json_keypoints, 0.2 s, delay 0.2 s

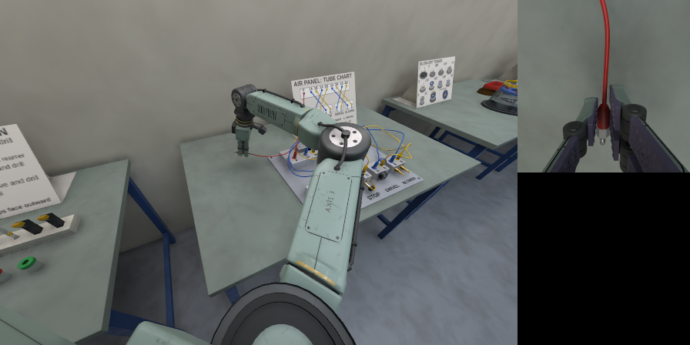R 799 270 894, 8 11 -99, -98 -17 -10, 11. Base. Camera 235 25 1354, 69 21 -69, 30 -95 0
{"arm": {"points": [788.9, 256.4, 1013.1, 814.0, 272.6, 895.9, 783.6, 267.4, 892.8]}, "base": [0.0, 0.0, 0.000]}

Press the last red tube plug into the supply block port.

{"arm": {"points": [724.6, 162.4, 1081.9, 779.2, 197.5, 980.5, 765.3, 185.9, 971.0]}}
